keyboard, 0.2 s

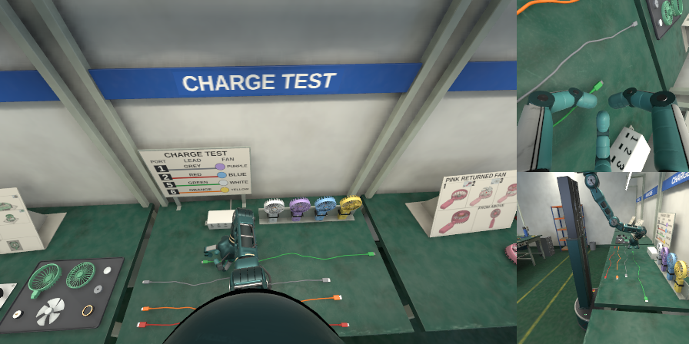R -184 849 304, -69 73 -4, -41 -35 84, 19, tips 0 -18 136, 15 9 136, -15 9 136. Base. Head -3 48. Camera 924, 0 74 67, 100 0 0

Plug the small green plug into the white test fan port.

> f14
